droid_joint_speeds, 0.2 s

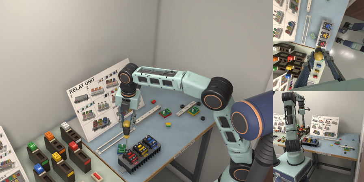R joints -36 22 -13 83 6 75 75, 491 231 277, 1 1 -100, -79 -61 -1, 31. Torso joints 366. Base. Camera -337 883 1382, 58 -49 -65, -62 -78 4

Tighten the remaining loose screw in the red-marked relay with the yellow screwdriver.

[0.27, 0.01, 0.35, -0.04, -0.11, 0.07, -1.88, 0.84, 0.000, 0.000, 0.000, 0.00]
